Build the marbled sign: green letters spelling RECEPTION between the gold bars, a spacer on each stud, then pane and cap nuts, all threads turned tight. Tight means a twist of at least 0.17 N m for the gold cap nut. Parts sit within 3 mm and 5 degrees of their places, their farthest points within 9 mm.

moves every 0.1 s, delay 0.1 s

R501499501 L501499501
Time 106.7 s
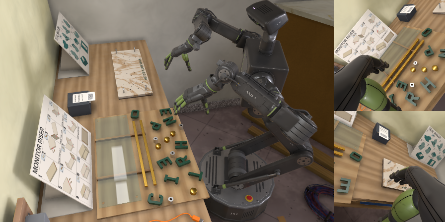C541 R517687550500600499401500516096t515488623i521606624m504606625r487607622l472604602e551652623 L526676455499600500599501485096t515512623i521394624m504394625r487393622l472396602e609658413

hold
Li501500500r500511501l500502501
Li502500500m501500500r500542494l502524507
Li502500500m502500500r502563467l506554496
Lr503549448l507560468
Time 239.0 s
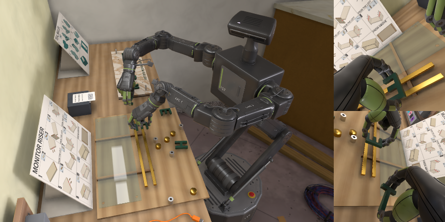C541 R455719537500600500472500404052t515513624i524579626m507580625r490543556l478542551e500681623 L469723492500600501598500520052t515488624i524421626m506420625r490458556l478458551e546672439

B503471426
B504471423
B504470420
B503469418
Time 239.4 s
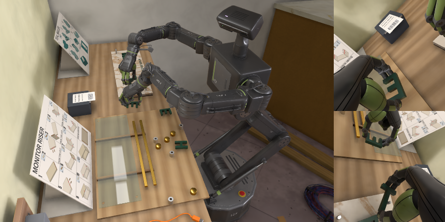C541 R453719581500600500450500413052t515513624i524579626m507580625r490543556l478542551e518681654 L456723534500600501600500497052t515487624i524421626m506420625r490458556l478458551e519672465

B503469417
B503469417
B504469418
B504469420
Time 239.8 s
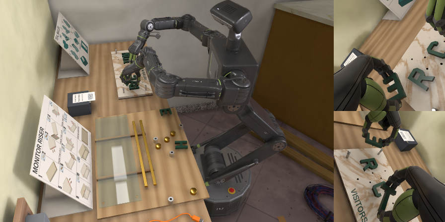C541 R463719627500600500430500429052t515513624i524579626m507580625r490543556l478542551e544681682 L454723581500600501596500472052t515487624i524421626m506420625r490458556l478458551e498672498

B504470421
B503471424
B503473427
B503474431
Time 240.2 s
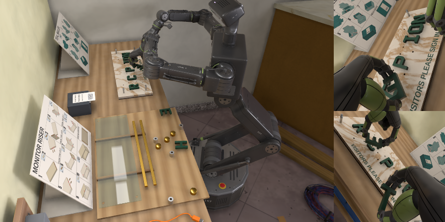C541 R482719667500600500415500447052t515513624i524579626m507580625r490543556l478542551e574681701 L463723624501600501587500450052t515487624i524421626m506420625r490458556l478458551e486672533

B503476435
Lt503470493i498516497r500499500 B503478441
B503480447
B503482453
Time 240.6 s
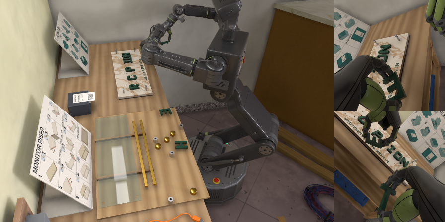C541 R504719694500600500407500463052t515513624i524579626m507580625r490543556l478542551e600681711 L477723656501600501576500435052t515487624i523421625m506420625r490457556l478458551e483672562

B502485459
B502487466
B502490473
B501493481
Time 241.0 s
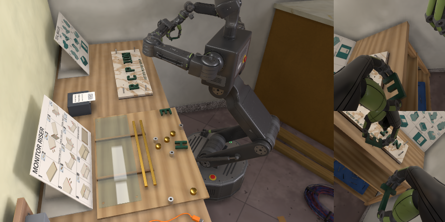C541 R519719708500600500404500474052t515513624i524579626m507580625r490543556l478542551e616681715 L488723673501600501569500427052t516487624i523421625m506420625r490457556l478458551e483672579

B500496489
hold
hold
hold
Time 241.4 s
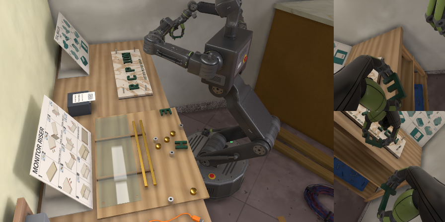C541 R521719710500600500403500475052t515513624i524579626m507580625r490543556l478542551e619681715 L490723675501600501567500426052t516487624i523421625m506420625r490457556l478458551e484672581

hold
hold
hold
hold
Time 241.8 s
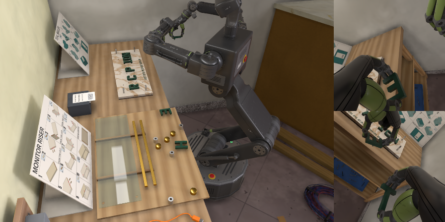C541 R521719710500600500403500475052t515513624i524579626m507580625r490543556l478542551e619681715 L490723675501600501567500426052t516487624i523421625m506420625r490457556l478458551e484672582

hold
L498499493500504500500
L495499486500509500500
L490499474500517500500
L485500464500525499500
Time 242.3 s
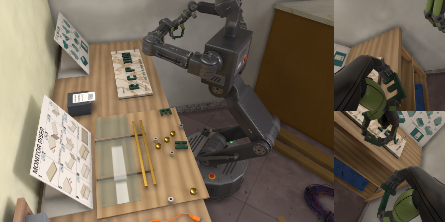C541 R521719710500600500403500475052t515513624i524579626m507580625r490543556l478542551e619681715 L488723672501600501560500420052t516487624i523421625m506420625r490457556l478458551e479673574

L482500459500529499500
L482500457500531499500e487509449
L482500456500532500500e491510451
Re500499500 L481500456500532500500e496512457
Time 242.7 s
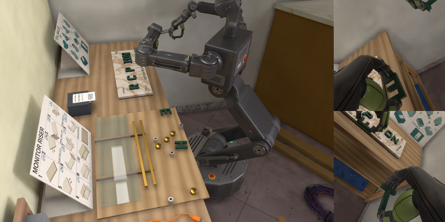C541 R521719710500600500403500475052t515513624i524579626m507580625r490543556l478542551e619681715 L480723654501600500520500402052t516487624i523421625m506420625r490457556l478458551e473677551

L481500456500532499500
L481501456500532499500t501470494
L481497457500532500500
L481500456500533500500
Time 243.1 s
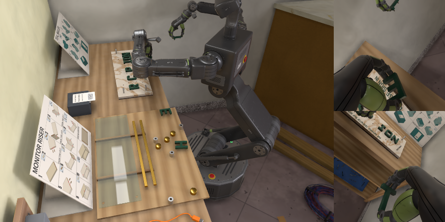C541 R521719710500600500403500475052t515513624i524579626m507580625r490543556l478542551e619681715 L471723635501600500473501404052t515487624i523421625m506420625r490457556l478458551e473683537

L480500456500533500500
L480500456499532500500e501502495
L481500456499532500500e500499500
L481500456499532500500e500498502
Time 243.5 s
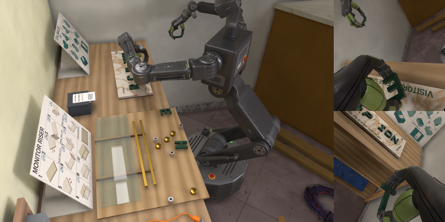C541 R521719710500600500403500475052t515513624i524579626m507580625r490543556l478542551e619681715 L462724616501600500431501427052t515487624i523421625m506420625r490457556l478458551e473685534

L481501456499532500500e499498506
L482501459499530500500e499497507
L486506467499525500500
L490512477498518500500
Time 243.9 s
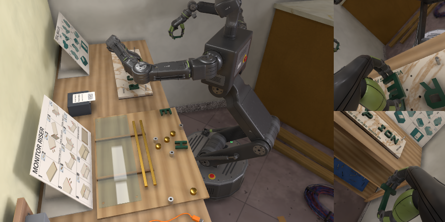C541 R521719710500600500403500475052t515513624i524579626m507580625r490543556l478542551e619681715 L454725598501600501407501465052t515487624i523421625m506420625r490457556l478458551e473685534

L495516488498509501500
L499519495499503501500
L500515498
L500509499
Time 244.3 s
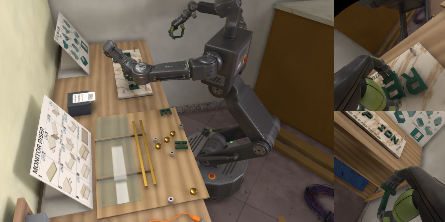C541 R521719710500600500403500475052t515513624i524579626m507580625r490543556l478542551e619681715 L452733594501600500403501476052t515487624i523421625m506420625r490457556l478458551e473688535

L501504499
hold
hold
hold
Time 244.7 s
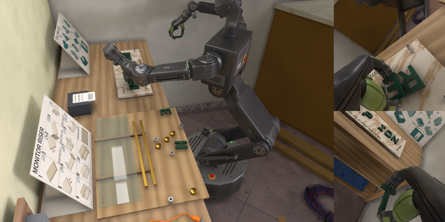C541 R521719710500600500403500475052t515513624i524579626m507580625r490543556l478542551e619681715 L452735594500600499403500476052t515487624i523421625m506420625r490457556l478458551e473689535

L500499500
L501500502
L502501503
L502501503500499501500
L501500502
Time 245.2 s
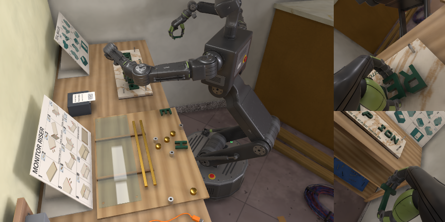C541 R521719710500600500403500475052t515513624i524579626m507580625r490543556l478542551e619681715 L452735595500600499403500476052t515487624i523421625m506420625r490457556l478458551e473689536

L501500501
hold
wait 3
L501500499
hold
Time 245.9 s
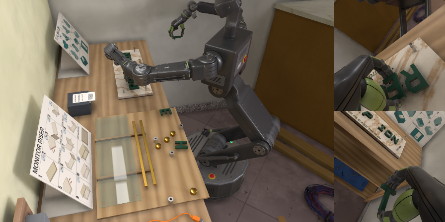C541 R521719710500600500403500475052t515513624i524579626m507580625r490543556l478542551e619681715 L452736596500600499403499475052t515487624i523421625m506420625r490457556l478458551e473689536

L501501499
L501502499500499500500t503470494
L501503499
L501504499
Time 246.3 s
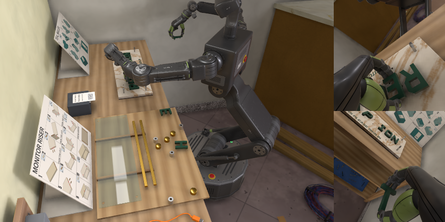C541 R521719710500600500403500475052t515513624i524579626m507580625r490543556l478542551e619681715 L452737596500600499403499475052t515487624i523421625m506420625r490457556l478458551e473690536

L500505499
L500506499
L500508499
L500508499
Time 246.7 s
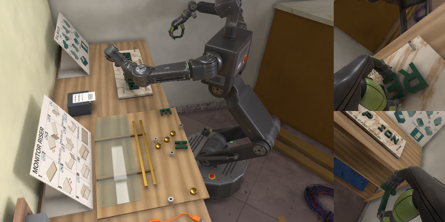C541 R521719710500600500403500475052t515513624i524579626m507580625r490543556l478542551e619681715 L452739596500600499403500475052t515488624i523421625m506420625r490457556l478458551e473691536

L500507499
L501507499
hold
hold
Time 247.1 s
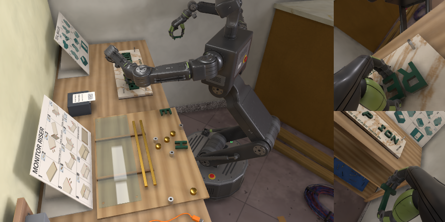C541 R521719710500600500403500475052t515513624i524579626m507580625r490543556l478542551e619681715 L453739596500600500403500475052t515488624i523421625m506421625r490457556l478458551e473691536

L500503499t502476497i499511499m500510498
L500500498t501492500i500504500m500504500
Lt500501500i500499500m500499500
Lt500503500i500497500m500497500
Lt500505500i500496500m500495500
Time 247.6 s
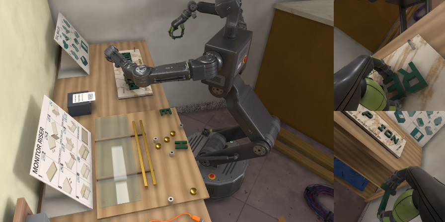C541 R521719710500600500403500475052t515513624i524579626m507580625r490543556l478542551e619681715 L452739596500600499403500475055t515490625i523419625m506419625r490457556l478458551e473691536

L501500499t500507500i500492500m500492500r500501502l500502504
L501497499t500504500i500495500m500492500r500502506l500501503
L501494499t500501500m500493500r500501504l501502506
L500488499t500498500m500499500e499493501
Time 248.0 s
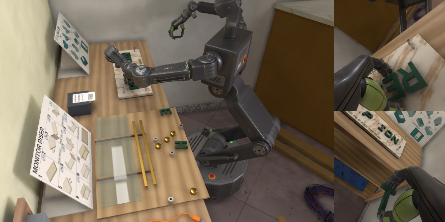C541 R521719710500600500403500475052t515513624i524579626m507580625r490543556l478542551e619681715 L452739596500600499403500475069t515496625i523413625m506411625r490459560l478460554e473691536

L500484499m500502500r500500502l500500503e499491501
L501484499m500503500l500500502e498491502
L501487499r500500502l500500502
Lr500500502
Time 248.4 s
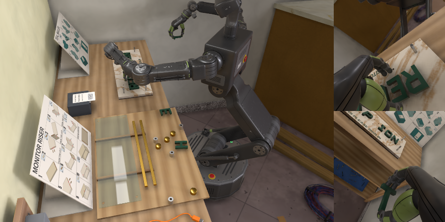C541 R521719710500600500403500475052t515513624i524579626m507580625r490543556l478542551e619681715 L452733596500600499403499475067t515494625i523413625m506412625r490459563l478461558e473687536

L500497499
Lr500500502
hold
Lr500501501
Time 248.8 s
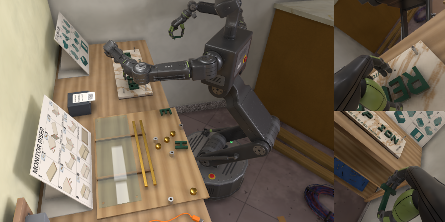C541 R521719710500600500403500475052t515513624i524579626m507580625r490543556l478542551e619681715 L452732596500600499403500475066t515494625i523413625m506412625r490459565l479461559e473687536

Lr500501501
L501500500
L502500500
hold
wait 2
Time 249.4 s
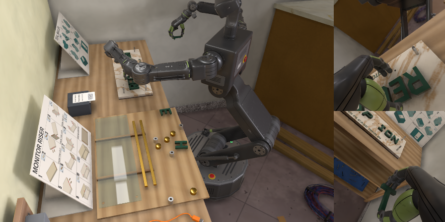C541 R521719710500600500403500475052t515513624i524579626m507580625r490543556l478542551e619681715 L453732596500600499403499475066t515494625i523413625m506412625r490460566l479461559e473687536

R495499495 L500494499t500502500i500498500m500498500
R488500489 L501489498
R478501479 L504484494
R469501471 L509482487
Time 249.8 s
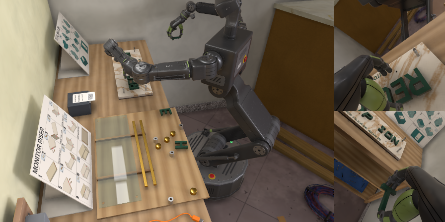C541 R516720705500600500403500475052t515513624i524579626m507580625r490543556l478542551e614681715 L453728595500600499403499475069t515495625i524411625m506411625r490460566l479461559e473686535

R463501466 L517486476
R460501464500501500500 L525493466
R460501463 L529497459e513501452
R460501464 L531499457e517499451
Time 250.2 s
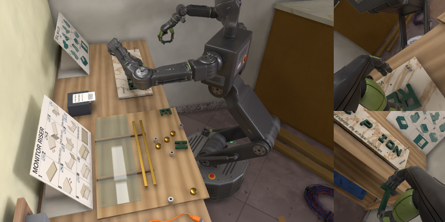C541 R498721691501600500403501476052t515513624i524579626m507580625r490543556l478542551e595682715 L462724582499600499403499475070t515495625i524411625m506411625r490460566l479461559e476685518

R461501465 L532500457e520498453
R461502466 L532500458
R461502466 L532500458
R461502465500501501500 L533500458
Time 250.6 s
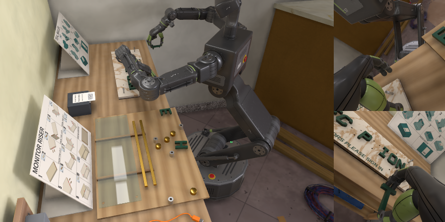C541 R480722675501600500403501476052t515513624i524579626m507580625r490543556l478542551e575682708 L475724563499600499403499475070t515495625i524411625m506411625r490460566l479461559e487684497

R461502465e457497476 L532500458501500498500
R461501466 L532499458
R461500467 L532499459
R462501467 L532499460
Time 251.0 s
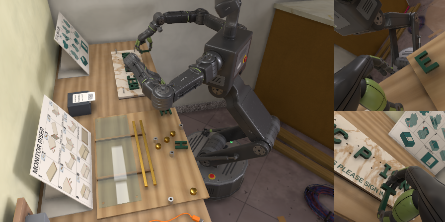C541 R462723660501600500403501477052t515513624i524579626m507580625r490543556l478542551e556681696 L489725544500600500403500475070t515495625i524411625m506411625r490460566l479461559e503681479

R461502466 L530499462
R462502467500501501500 L528499465
R468505472 L520500474
R475510479 L513500485e520498491
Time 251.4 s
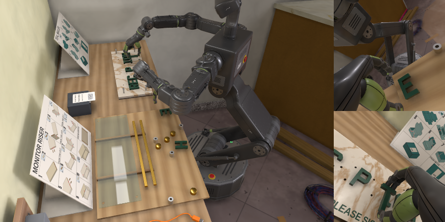C541 R446725646501600500403501478052t515513624i524579626m507580625r490543556l478542551e541682678 L500725529500600500403500475070t515495625i524411625m506411625r490460566l479461559e521677469

R485516489e487504478 L506499494
R495518496e495506491
R500514501
R501509500 L502499501500499500500
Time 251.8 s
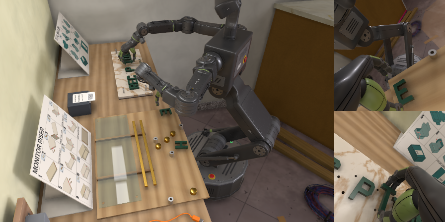C541 R442732643500600500402500478052t515513624i524579626m507580625r490543556l478542551e538685673 L501725527500600500403500475070t515495625i524411625m506411625r490460566l479461559e523677468

R501504500
L501499500500500500500
R502499500 L501499500
hold
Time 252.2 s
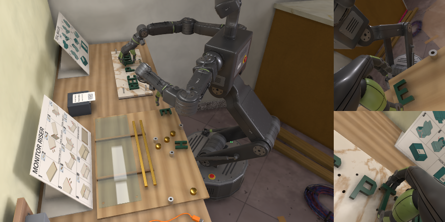C541 R441733642500600500402500478052t515513624i524579626m507580625r490543556l478542551e538686673 L501725527500600500403500474070t515495625i524411625m506411625r490460566l479461559e523677468

hold
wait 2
R502498501
R502498502 L502499501
hold
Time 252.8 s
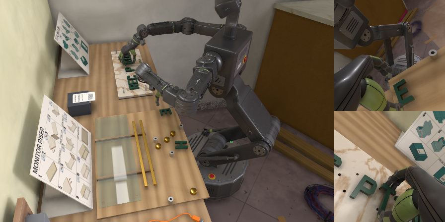C541 R442733643500600500402500478052t515513624i524579626m507580625r490543556l478542551e538686673 L501725527500600500403500474070t515495625i524411625m506411625r490460566l479461559e523677468

R502499501
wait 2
R501499501
R501500501
R501502500 L501498501
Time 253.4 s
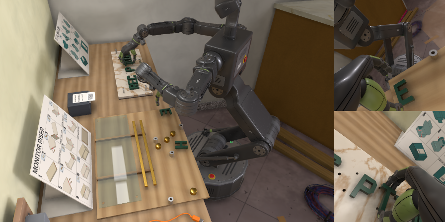C541 R442733643500600500402500478052t515513624i524579626m507580625r490543556l478542551e538686673 L501725527500600500403500474070t515495625i524411625m506411625r490460566l479461559e523677468

R501503500
R501503500
R501502500499501501500
R501503500
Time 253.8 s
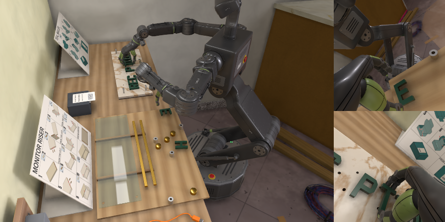C541 R442735643500600500402500478052t515513624i524579626m507580625r490543556l478542551e538687673 L501725528500600500403500474070t515495625i524411625m506411625r490460566l479461559e523677468

R501503500500500500500
R501504500
R502507500
R502508501
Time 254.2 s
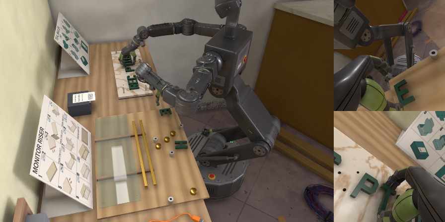C541 R441737643500600499402499478052t515513624i524580626m507580625r490543556l478542551e538688673 L501725527500600500403500474070t515495625i524411625m506411625r490460566l479461559e523677468

R502508501
R502507500
R502507500
hold
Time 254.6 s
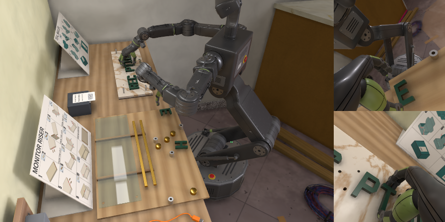C541 R441738643499600499402499479052t515513624i524580625m507580625r490543556l478542551e538689673 L501725527500600500403500474070t515495625i524411625m506411625r490460566l479461559e523677468

R502507501
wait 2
R502503501t501516498i500492499m499493499
R502500501t501500500i500499500m500499500
Rt500498500i500502500m500502500
R502500500t500496500i500504500m500504500
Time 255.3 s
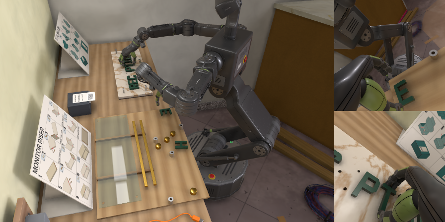C541 R441738643500600499402499478055t515511624i524581626m506581625r490543556l478542551e538688673 L501725527500600500403500474070t515495625i524411625m506411625r490460566l479461559e523677468

Rt500493500i500508500m500508500r500499502l500499501
Rt500494500r500498504l501498505
R501497501t500498500i500502500r500499503l500499504
R501494501m500502500r500499506l501498504
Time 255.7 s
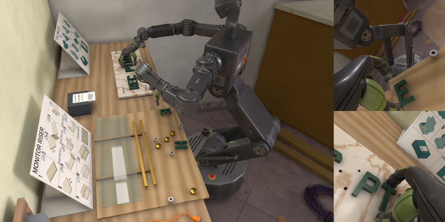C541 R442738643500600499402500478068t515505624i524588626m506588625r490541559l479540554e538688673 L501725528500600500403500474070t515495625i524411625m506411625r490460566l479461559e523677468

R501487500m500499500r500499505l500499504
R501483500t500501500r500499505l501500504
R501483500r500500502
R502487500r500500501
